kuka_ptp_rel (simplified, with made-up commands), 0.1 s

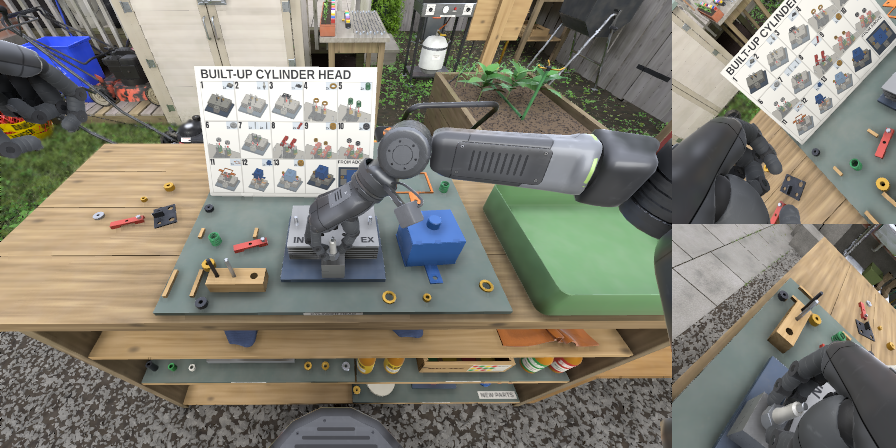R joints 98 31 -97 103 112 -52 -31, 381 5 91, 0 -1 -100, -10 99 -1, 13, tips 14 32 123, 24 61 126, 6 60 124, -10 40 61, -21 40 55. L joints 120 75 -75 112 98 -93 25, 366 332 320, -1 1 -100, -97 26 1, 17, tips 17 -24 106, 17 -70 108, 6 -44 74, -10 -40 66, -22 -39 59. Torso joints 272. Base. Head 0 45. Camera 71 -1 494, 68 0 -73, 0 -100 0

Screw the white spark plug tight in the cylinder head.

R: PTP_REL {A1 2.74, A2 0.02, A3 -2.87, A4 2.96, A5 -7.11, A6 2.71, A7 13.75}
R: GRIP(0.0)
R: SET_ring({ring_x 0.0, ring_y 0.2, ring_z -1.8})
R: SET_little({little_x -0.5, little_y -0.1, little_z -1.6})
L: GRIP(17.5)
